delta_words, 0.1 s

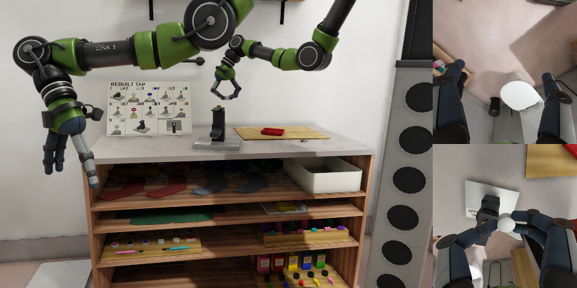R 48 141 1373, 8 100 2, 98 -9 16, 19, tips 0 -18 129, 12 18 130, -12 18 131. L -293 215 595, 0 100 0, 81 0 -58, 126, tips 0 75 145, 12 -74 147, -12 -74 147. Base. Camera 344, 0 24 97, 100 -1 0

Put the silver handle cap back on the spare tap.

R left 34 up 4 near 24 tipright 1 close 15t500502499i500498499m500497499 L right 0 B500500500
